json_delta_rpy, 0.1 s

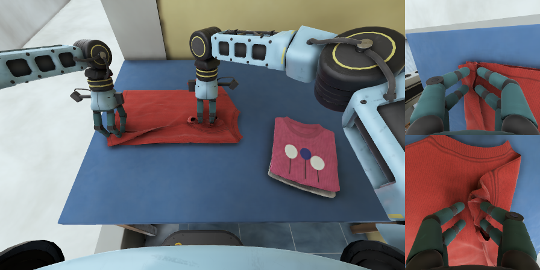R 504 -11 30, -23 0 -97, -97 1 23, 26, tips 18 -21 131, 19 21 131, -19 21 131, -19 -21 131. L 438 276 30, -44 0 -90, 90 0 -44, 11, tips 18 15 130, 19 -12 130, -19 -15 130, -19 12 130. Base. Head 0 56. Camera 125 1 478, 56 0 -83, 0 -100 0

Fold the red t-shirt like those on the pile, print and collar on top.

{"right": {"position": {"x": 7.1, "y": 0.2, "z": -0.6}, "rotation": {"roll": 0.0, "pitch": -1.3, "yaw": 0.0}}, "left": {"position": {"x": 5.3, "y": -0.8, "z": -0.4}, "rotation": {"roll": 0.0, "pitch": -2.9, "yaw": -0.1}, "grip": 0.19, "thumb": {"thumb_x": 0.0, "thumb_y": 5.6, "thumb_z": 0.9}, "index": {"index_x": 0.0, "index_y": -8.1, "index_z": 0.5}, "middle": {"middle_x": 0.0, "middle_y": -5.4, "middle_z": 0.5}, "ring": {"ring_x": 0.0, "ring_y": 8.2, "ring_z": 0.5}}}
